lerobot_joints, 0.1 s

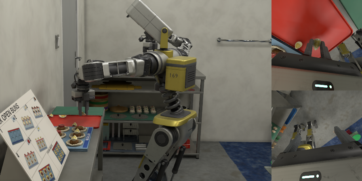R joints 116 75 -79 130 -60 112 -118, 275 -279 1135, 0 0 -100, -1 -100 0, 110. L joints 95 80 -107 126 83 -79 18, 332 320 914, 0 0 -100, -48 -88 0, 24. Torso joints 426. Camera -813 1714 1429, 50 -84 -21, -86 -52 3
{"right_j1.pos": 115.9, "right_j2.pos": 74.6, "right_j3.pos": -78.9, "right_j4.pos": 129.8, "right_j5.pos": -59.8, "right_j6.pos": 112.0, "right_j7.pos": -117.5, "right_grip.pos": 100, "left_j1.pos": 94.8, "left_j2.pos": 79.6, "left_j3.pos": -107.3, "left_j4.pos": 125.5, "left_j5.pos": 83.4, "left_j6.pos": -79.0, "left_j7.pos": 17.7, "left_grip.pos": 22, "t1.pos": 425.6}

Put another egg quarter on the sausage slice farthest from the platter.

{"right_j1.pos": 116.0, "right_j2.pos": 74.6, "right_j3.pos": -78.9, "right_j4.pos": 129.8, "right_j5.pos": -59.8, "right_j6.pos": 112.0, "right_j7.pos": -117.5, "right_grip.pos": 100, "left_j1.pos": 94.5, "left_j2.pos": 86.8, "left_j3.pos": -106.1, "left_j4.pos": 124.9, "left_j5.pos": 83.4, "left_j6.pos": -80.5, "left_j7.pos": 26.9, "left_grip.pos": 18, "t1.pos": 425.6}
